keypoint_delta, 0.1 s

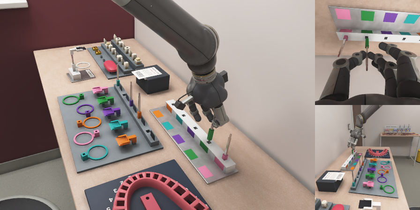R 190 472 638, 31 92 22, -46 -6 89, 0, tips 0 -14 177, 30 39 179, 0 9 177, -30 25 178. Base. Camera 1463, 2 56 83, 100 -4 0

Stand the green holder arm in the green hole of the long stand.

R501501500497499505501500497t500514494i500500500m500479489r500500500 B500500500
